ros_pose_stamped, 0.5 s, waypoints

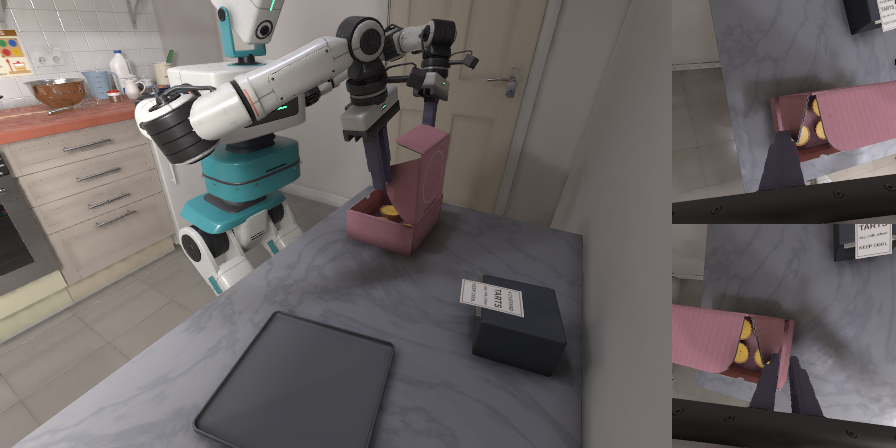R 514 -65 982, 7 25 -96, 5 -97 -25, 16. L 501 182 984, 10 -25 -96, 6 -96 26, 0. Base. Camera 811 -626 1242, -52 70 -50, 81 59 -1
right_pose: {position: {x: 0.5135, y: -0.0651, z: 0.9815}, orientation: {x: -0.991, y: -0.020, z: -0.039, w: 0.128}}
right_gripper: {position: 0.0164}
left_pose: {position: {x: 0.5008, y: 0.1815, z: 0.9844}, orientation: {x: 0.990, y: 0.036, z: 0.046, w: 0.129}}
left_gripper: {position: 0.0000}
base: {forward: 0.0000, left: 0.0000, turn_left: 0.000}

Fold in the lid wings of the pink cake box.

right_pose: {position: {x: 0.5597, y: -0.0918, z: 0.9874}, orientation: {x: -0.991, y: -0.020, z: -0.039, w: 0.129}}
right_gripper: {position: 0.0165}
left_pose: {position: {x: 0.5434, y: 0.2128, z: 0.9897}, orientation: {x: 0.990, y: 0.036, z: 0.046, w: 0.130}}
